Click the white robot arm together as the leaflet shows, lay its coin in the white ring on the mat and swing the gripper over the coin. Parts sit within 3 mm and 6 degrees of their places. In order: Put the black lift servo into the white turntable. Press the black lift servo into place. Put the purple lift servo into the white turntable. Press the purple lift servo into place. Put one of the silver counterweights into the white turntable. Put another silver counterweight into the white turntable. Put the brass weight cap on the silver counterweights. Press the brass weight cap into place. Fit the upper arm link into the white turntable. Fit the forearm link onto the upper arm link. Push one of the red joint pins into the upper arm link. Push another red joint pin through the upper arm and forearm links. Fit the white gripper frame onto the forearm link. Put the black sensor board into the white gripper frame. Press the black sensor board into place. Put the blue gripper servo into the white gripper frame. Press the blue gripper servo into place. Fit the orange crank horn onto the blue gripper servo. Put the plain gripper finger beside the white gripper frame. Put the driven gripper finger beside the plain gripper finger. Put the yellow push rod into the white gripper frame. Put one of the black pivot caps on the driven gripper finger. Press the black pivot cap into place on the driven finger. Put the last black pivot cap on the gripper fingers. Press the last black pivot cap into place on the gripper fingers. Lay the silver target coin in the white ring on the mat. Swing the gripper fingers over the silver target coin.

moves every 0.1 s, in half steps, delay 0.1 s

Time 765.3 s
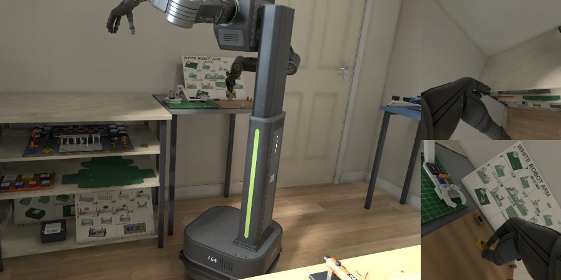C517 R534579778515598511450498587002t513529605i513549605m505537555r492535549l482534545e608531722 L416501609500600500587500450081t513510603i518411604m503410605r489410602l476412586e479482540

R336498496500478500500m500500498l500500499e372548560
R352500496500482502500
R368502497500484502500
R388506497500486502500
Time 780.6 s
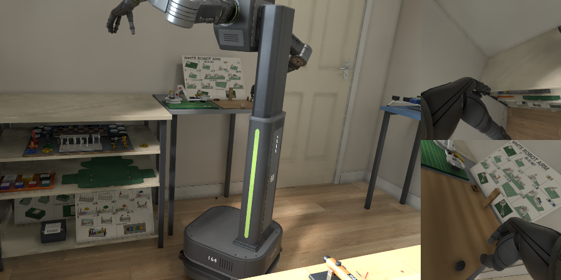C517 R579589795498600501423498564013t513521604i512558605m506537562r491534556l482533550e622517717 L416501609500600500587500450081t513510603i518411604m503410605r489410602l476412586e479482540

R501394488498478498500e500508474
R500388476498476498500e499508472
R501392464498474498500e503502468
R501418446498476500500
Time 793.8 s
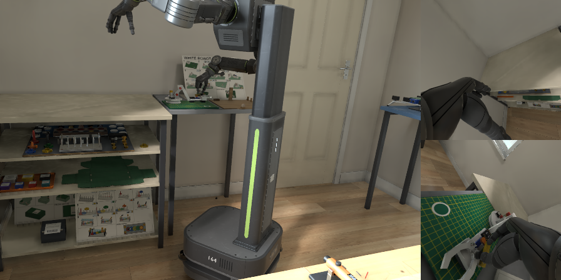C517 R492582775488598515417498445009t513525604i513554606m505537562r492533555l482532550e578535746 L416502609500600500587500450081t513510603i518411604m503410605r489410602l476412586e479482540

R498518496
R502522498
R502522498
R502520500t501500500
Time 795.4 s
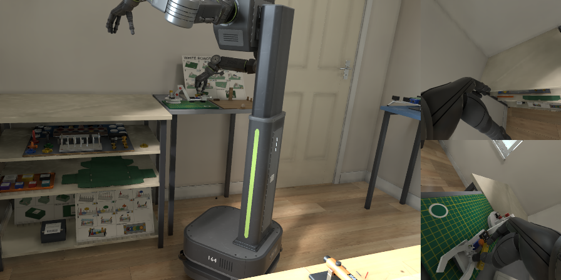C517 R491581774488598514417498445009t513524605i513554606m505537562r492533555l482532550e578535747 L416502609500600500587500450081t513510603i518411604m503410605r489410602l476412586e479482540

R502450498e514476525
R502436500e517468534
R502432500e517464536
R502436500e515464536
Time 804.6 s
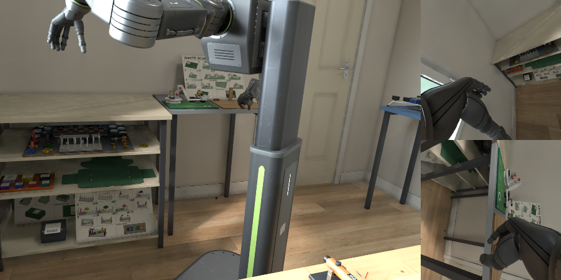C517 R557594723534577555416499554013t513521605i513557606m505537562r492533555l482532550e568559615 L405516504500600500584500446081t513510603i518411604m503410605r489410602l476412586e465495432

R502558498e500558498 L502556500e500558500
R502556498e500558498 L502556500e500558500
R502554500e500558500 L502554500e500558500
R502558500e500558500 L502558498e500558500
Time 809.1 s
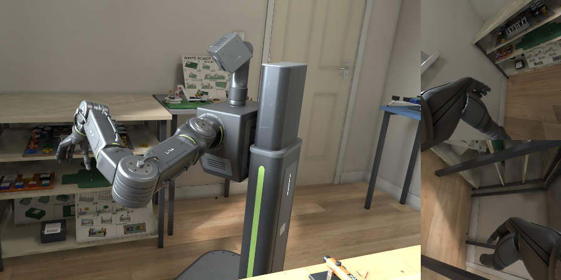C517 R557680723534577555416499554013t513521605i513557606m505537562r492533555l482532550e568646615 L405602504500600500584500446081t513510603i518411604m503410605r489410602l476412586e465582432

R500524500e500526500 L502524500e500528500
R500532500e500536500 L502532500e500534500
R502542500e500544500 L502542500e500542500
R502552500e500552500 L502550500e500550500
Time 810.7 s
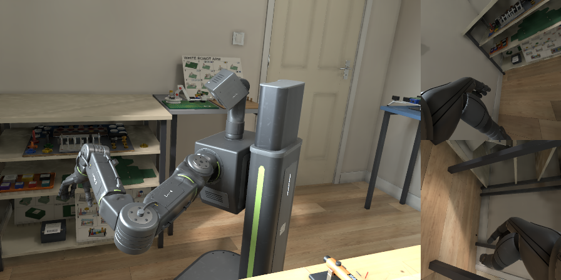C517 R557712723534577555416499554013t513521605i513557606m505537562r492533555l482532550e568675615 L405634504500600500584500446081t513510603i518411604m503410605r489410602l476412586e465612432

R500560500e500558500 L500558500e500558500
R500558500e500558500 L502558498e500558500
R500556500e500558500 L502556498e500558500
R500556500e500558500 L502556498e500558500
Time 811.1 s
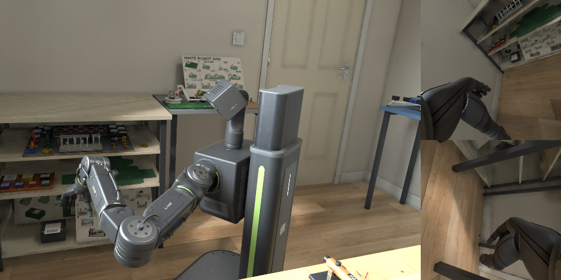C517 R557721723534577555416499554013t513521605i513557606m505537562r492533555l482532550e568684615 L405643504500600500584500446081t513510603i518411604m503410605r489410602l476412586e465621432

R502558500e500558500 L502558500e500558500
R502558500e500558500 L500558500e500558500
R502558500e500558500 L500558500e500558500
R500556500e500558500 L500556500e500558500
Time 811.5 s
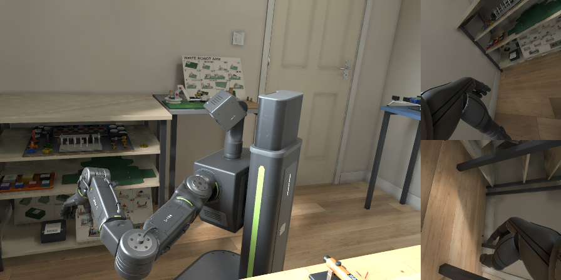C517 R557730723534577555416499554013t513521605i513557606m505537562r492533555l482532550e568693615 L405652504500600500584500446081t513510603i518411604m503410605r489410602l476412586e465630432

R500556500e500558500 L502554500e500558500
R500558500e500558500 L502556500e500558500
R500558500e500558500 L502556500e500558500
R500556500e500558500 L500556500e500558500
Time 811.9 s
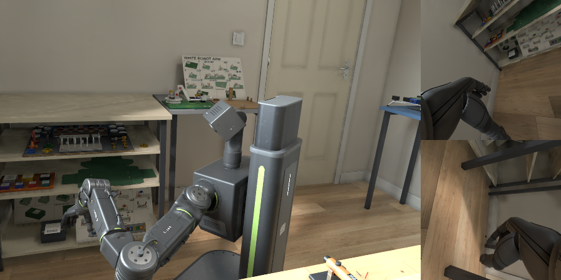C517 R557739723534577555416499554013t513521605i513557606m505537562r492533555l482532550e568702615 L405661504500600500584500446081t513510603i518411604m503410605r489410602l476412586e465639432

R500556500e500558500 L500558500e500558500
R500558500e500558500 L500558500e500558500
R500558500e500558500 L502556498e500558500
R500558500e500558500 L502556498e500558500
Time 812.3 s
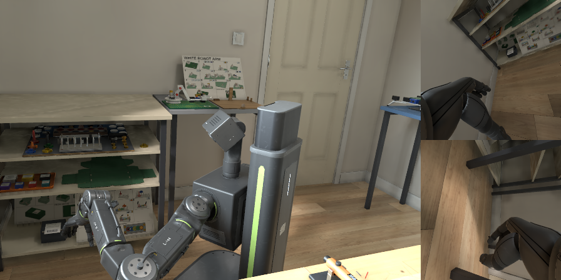C517 R557748723534577555416499554013t513521605i513557606m505537562r492533555l482532550e568711615 L405670504500600500584500446081t513510603i518411604m503410605r489410602l476412586e465648432

R500556500e500558500 L502556498e500558500
R502556500e500558500 L500556500e500558500
R502558500e500558500 L500558500e500558500
R500558500e500558500 L500558500e500558500
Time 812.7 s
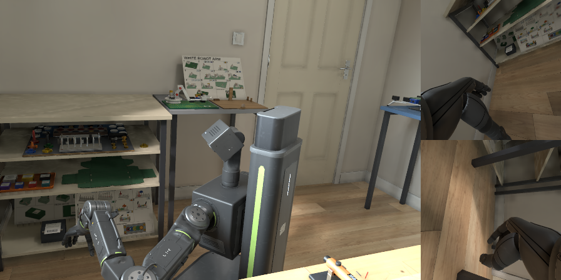C517 R557757723534577555416499554013t513521605i513557606m505537562r492533555l482532550e568720615 L405679503500600500584500446081t513510603i518411604m503410605r489410602l476412586e465657432

R500558500e500558498 L502558500e500558500
R500556500e500558498 L502556500e500558500
R500558500e500558498 L502556500e500558500
R500558500e500558498 L500556500e500558500
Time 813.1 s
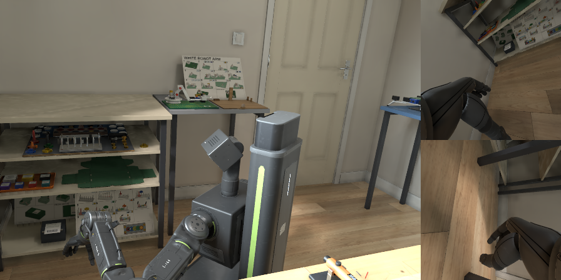C517 R557766723534577555416499554013t513521605i513557606m505537562r492533555l482532550e568729615 L405688504500600500584500446081t513510603i518411604m503410605r489410602l476412586e465666432

R500558500e500558498 L500556500e500558500
R500552500e500558498 L500552500e498556500
R500546500e500558500 L500546500e498556502
R500538500e500552500 L500538500e496550502
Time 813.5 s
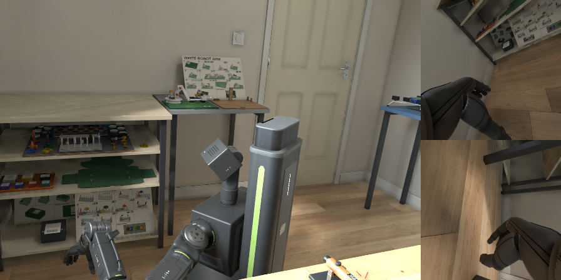C517 R557774723534577555416499554013t513521605i513557606m505537562r492533555l482532550e568738615 L405696504500600500584500446081t513510603i518411604m503410605r489410602l476412586e465675432

R500530500e500540500 L500530500e498538502
R500520500e500526500 L500520500e500524500
hold
hold
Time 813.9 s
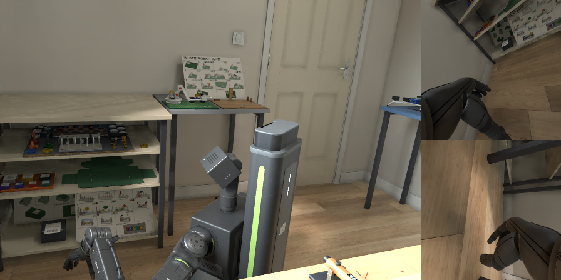C517 R557779723534577555416499554013t513521605i513557606m505537562r492533555l482532550e568745615 L405701504500600500584500446081t513510603i518411604m503410605r489410602l476412586e465681432

hold
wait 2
Re520496500
Re538490504
Re544488504
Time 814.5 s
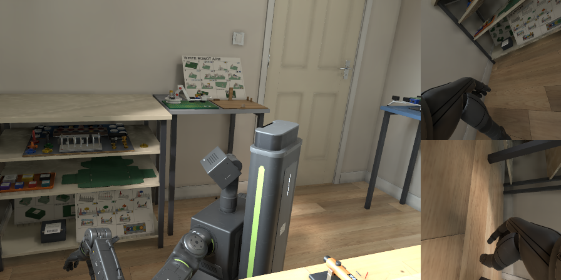C517 R557779723534577555416499554013t513521605i513557606m505537562r492533555l482532550e568746615 L405701504500600500584500446081t513510603i518411604m503410605r489410602l476412586e465682432

hold
hold
hold
hold
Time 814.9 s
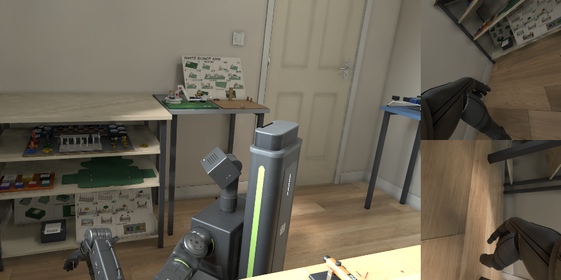C517 R557779723534577554416499554013t513521605i513557606m505537562r492533555l482532550e573744615 L405701504500600500584500446081t513510603i518411604m503410605r489410602l476412586e465682432

hold
B501499500
B503494502
L502500500 B507487504
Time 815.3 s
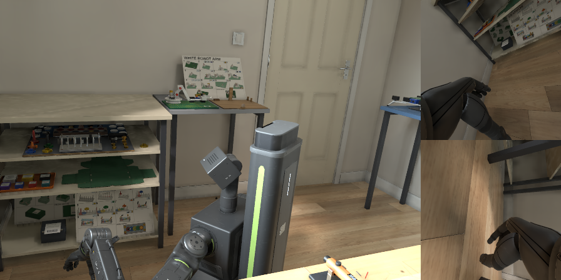C517 R556779723534577555416499554013t513521605i513557606m505537562r492533555l482532550e574744616 L405701504500600500584500446081t513510603i518411604m503410605r489410602l476412586e465682432

B512478506
B516470508
B520463510
B524457512
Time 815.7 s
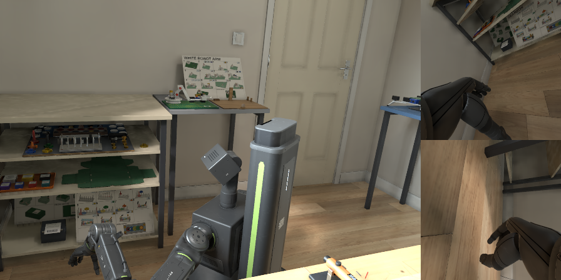C517 R554779735533577555415499552013t513521605i513557606m505537562r492533555l482532550e573744625 L407702512500600500585500448081t513510603i518411604m503410605r489410602l476412586e467682441

B527451514
B530446515
B532442516
B534439517
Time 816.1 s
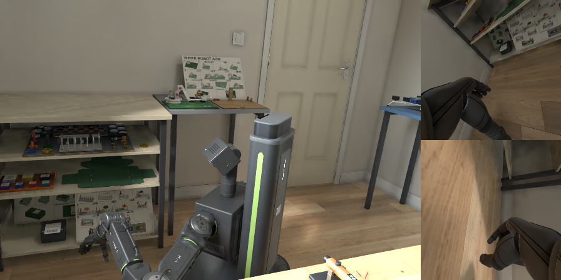C517 R547779759531577557413499549013t513521605i513557606m505537562r492533555l482532550e571744649 L409701531500600500587500451081t513510603i518411604m503410605r489410602l476412586e472682460

B534437518
B535436518
B535436518
B535438518
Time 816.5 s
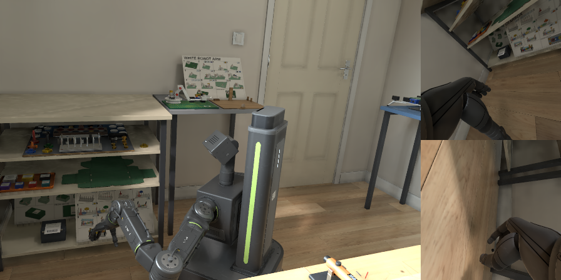C517 R537779789528577558410499544013t513521605i513557606m505537562r492533555l482532550e567744680 L411701554500600500590500456081t513510603i518411604m503410605r489410602l476412586e478682487

B533441517
B531444516
B528449514
B525454513
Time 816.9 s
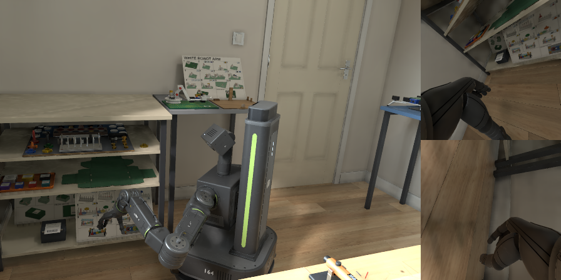C517 R526780817525577559408499540013t513521605i513557606m505537562r492533555l482532550e561744710 L412701576500600500592500460081t513510603i518411604m503410605r489410602l476412586e482682512

L500500498 B521461511
B518467509
B514475507
B509483505
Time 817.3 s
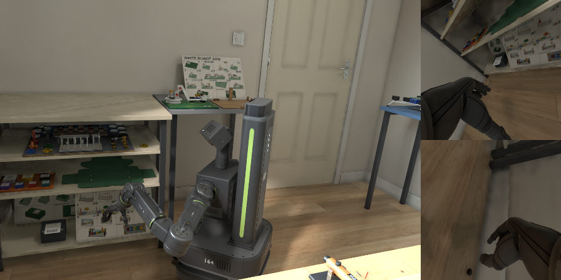C517 R519780834523577560407499537013t513521605i513557606m505537562r492533555l482532550e556744730 L412701590500600500593500463081t513510603i518411604m503410605r489410602l476412586e484682530

B504491503
hold
hold
R502500502
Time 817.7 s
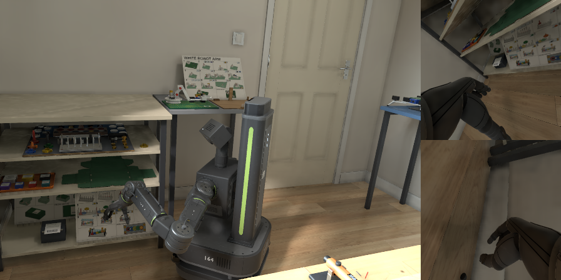C517 R517780838523577560407499537013t513521605i513557606m505537562r492533555l482532550e555744736 L412701593500600500593500464081t513510603i518411604m503410605r489410602l476412586e485682535

R507506509
R516514518
R527524531
R538534542
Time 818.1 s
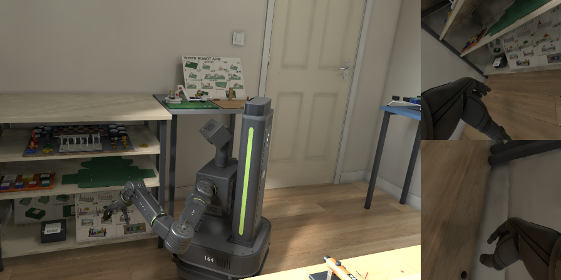C517 R519781839523577560407499536013t513521605i513557606m505537562r492533555l482532550e556744737 L412702593500600500593500464081t513510603i518411604m503410605r489410602l476412586e485682535

R545540553
R549544555
R545540553
R542536546500502500500
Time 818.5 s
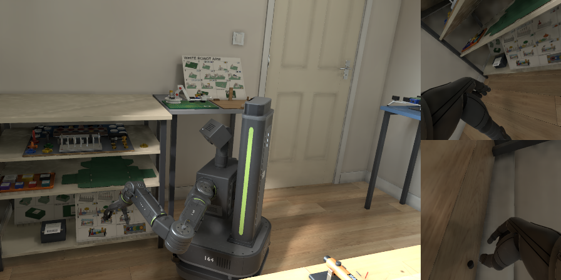C517 R525787847522577560407499536013t513521605i513557606m505537562r492533555l482532550e558740743 L412702593500600500593500464081t513510603i518411604m503410605r489410602l476412586e485682535

R533526535
R526520527
hold
hold
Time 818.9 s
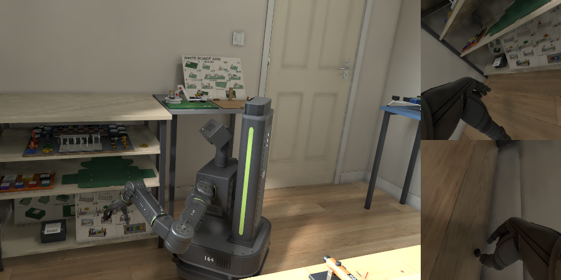C517 R530792853523577560407499537013t513521605i513557606m505537562r492533555l482532550e558736750 L412701593500600500593500464081t513510603i518411604m503410605r489410602l476412586e485682535

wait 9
R498500500
hold
hold
hold
R502502504
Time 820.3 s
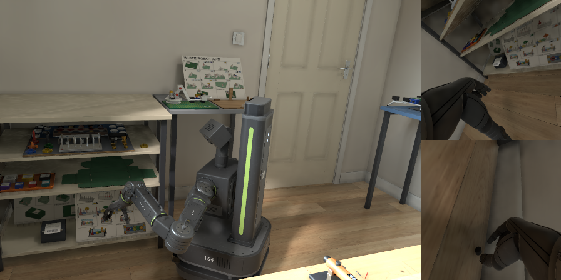C517 R531792853523577560407499537013t513521605i513557606m505537562r492533555l482532550e557735752 L412701593500600500593500464081t513510603i518411604m503410605r489410602l476412586e485682535

R503506508500502500500
R505510513
R505510515
R505510515502502500500
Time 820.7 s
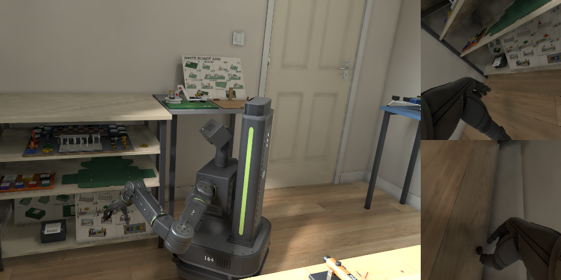C517 R531793854523577560407499538013t513521605i513557606m505537562r492533555l482532550e557734753 L412701593500600500593500464081t513510603i518411604m503410605r489410602l476412586e485682535

R505512513
R503514508
R503516506
R500514502
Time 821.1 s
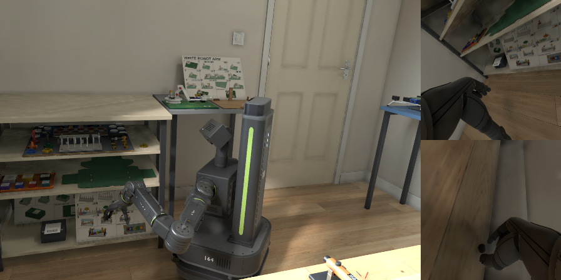C517 R532795856524576560408498538013t513521605i513557606m505537562r492533555l482532550e555733755 L412701593500600500593500464081t513510603i518411604m503410605r489410602l476412586e485682535

R500512502
hold
hold
R500500500
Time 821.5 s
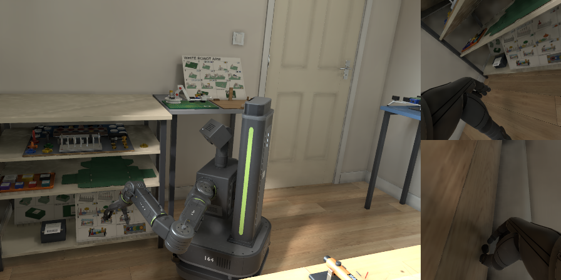C517 R532797857524576560408498538013t513521605i513557606m505537562r492533555l482532550e553732757 L412701593500600500593500464081t513510603i518411604m503410605r489410602l476412586e485682535

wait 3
R500502500
R500504498
hold
R500504498
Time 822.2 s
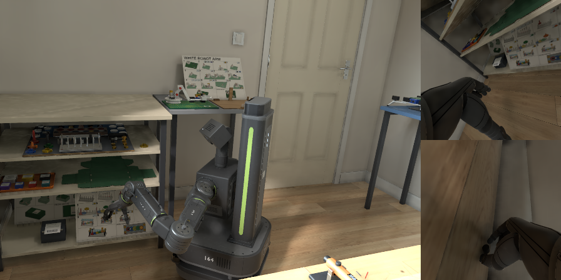C517 R532798856524576560408498538013t513521605i513557606m505537562r492533555l482532550e552732757 L412701593500600500593500464081t513510603i518411604m503410605r489410602l476412586e485682535

R500504500498500500500
R500506500
R500500500500500500500i499501500
hold
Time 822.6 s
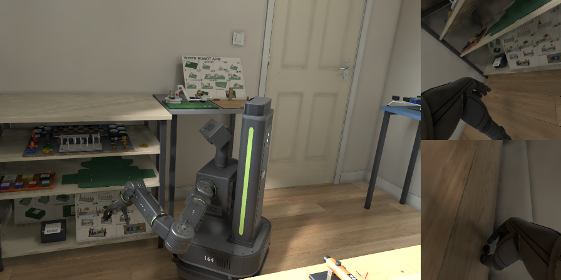C517 R532798856524577560408499538013t512521605i513557606m505537562r492533555l482532550e552732757 L412702593500600500593500464081t513510603i518411604m503410605r489410602l476412586e485682535

hold
Rt501499500
hold
hold
R500498502498500502500
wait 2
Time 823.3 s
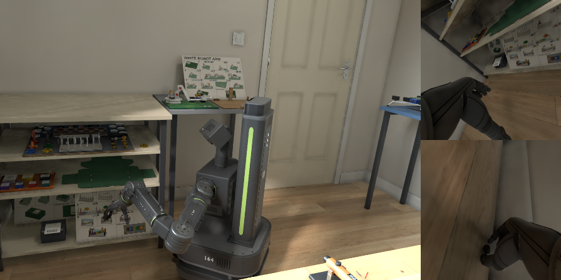C517 R532798856524576560408499538014t512521604i512558606m505537562r492533555l482532550e552732757 L412702593500600500593500464081t513510603i518411604m503410605r489410602l476412586e485682535

R500500500
Rt501500500
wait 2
R502500498
R502500496
hold
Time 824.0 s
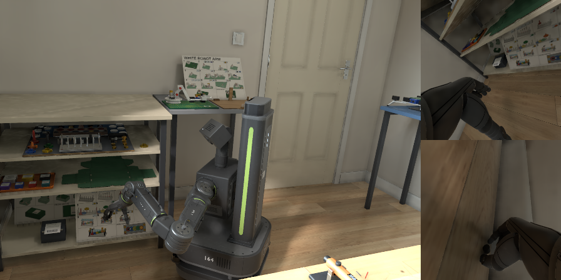C517 R532798856524577559408498539014t512521604i512558606m505537562r492533555l482532550e552732757 L412702593500600500593500464081t513510603i518411604m503410605r489410602l476412586e485682535

hold
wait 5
R500500498
hold
Rt502499501
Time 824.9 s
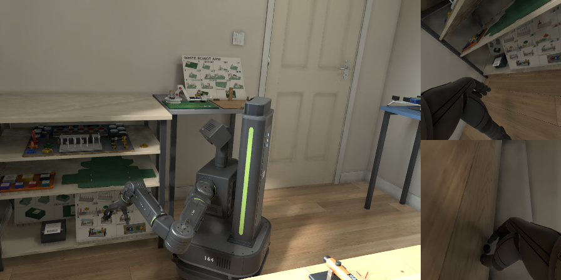C517 R532798856523577559408498538013t512521604i512558606m505537562r492533555l482532550e553732757 L412702593500600500593500464081t513510603i518411604m503410605r489410602l476412586e485682535

hold
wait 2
Rt501503500i500496500
Rt501506500i501494500
Ri501493500
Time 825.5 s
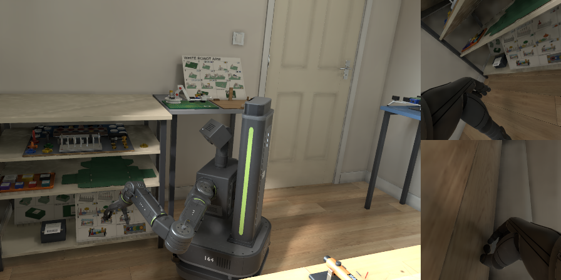C517 R532798856524577559408499539012t512522605i512556606m505537562r492533555l482532550e553732757 L412702593500600500593500464081t513510603i518411604m503410605r489410602l476412586e485682535

Rt501507500i501493500
Rt501507499i501493499
Rt501507499i501492499
Rt500503499i500494499
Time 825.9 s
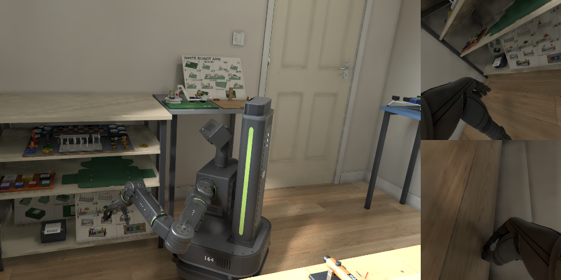C517 R532798856523577559408498539004t512528605i513551606m505537562r492533555l482532550e553732756 L412702593500600500593500464081t513510603i518411604m503410605r489410602l476412586e485682535

Rt500507498i501490497m500499499r500501499
Rt501509497i502489496m500500497r500500498l501500498
Rt501510497i502488496r500500497
Rm500500497
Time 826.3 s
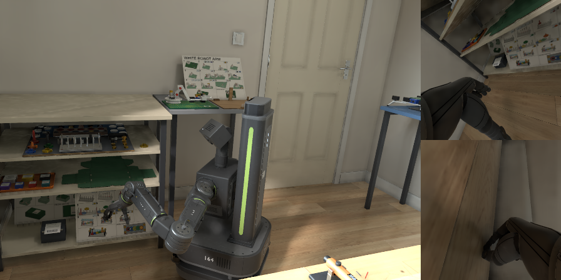C517 R532798856523577559408498538002t512529605i513550606m505537560r492534554l482532549e553732756 L412702593500600500593500464081t513510603i518411604m503410605r489410602l476412586e485682535

Rm500500497r500500498l500500498
Rr500500498l500500498
hold
Rm500500498r500500498l500501498
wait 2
Rm500500498r499501499l500501499
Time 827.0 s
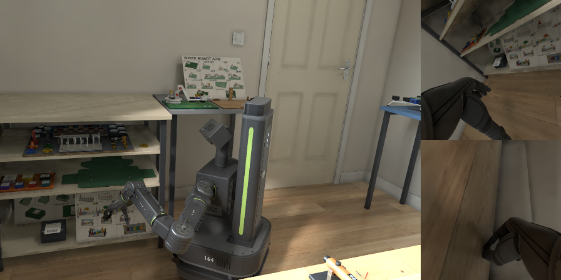C517 R532798856523577559408498538002t512529605i513550606m505537555r492534549l482534545e553732756 L412702593500600500593500464081t513510603i518411604m503410605r489410602l476412586e485682535

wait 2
R502498500
R502494500r500501499
R500488500
R498482500t501507498i501492497m500500501r500501500
R491478491t501506499i501492498m500500502r500500501l500500501
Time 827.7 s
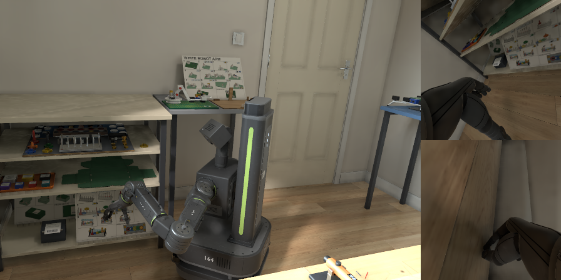C517 R532797856523577559408498538002t512529605i513550606m505537554r491535548l482534544e554732756 L412701593500600500593500464081t513510603i518411604m503410605r489410602l476412586e485682535

R482474480
R467464467t501507498i501493498m500500502r500500502
R454456453l500500501
R447448445
